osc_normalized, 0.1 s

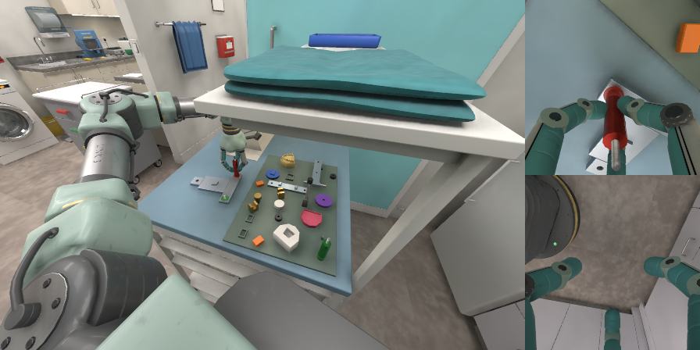R 233 -441 56, 0 0 -100, -3 -100 0, 70, tips 0 -43 147, 38 22 147, -37 21 147. L 486 437 58, 0 0 -100, -10 -99 0, 14, tips 0 14 146, 7 -10 145, -17 -4 146. Base. Head 34 40. Camera 94 47 476, 63 43 -65, 56 -83 0

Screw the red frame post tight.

[0.000, 0.000, 0.000, 0.000, 0.000, 0.000, 0.01, 0.000, 0.000, 0.000, 0.000, 0.000, 0.000, 0.000, 0.000, 0.000, -0.001, 0.001, -0.002, 0.000, 0.000, 0.000, 1.00, -0.006, -0.004, -0.003, 0.000, 0.000, 0.000, 0.000, 0.000, 0.000, 0.000, 0.000, 0.000, 0.000, 0.000]
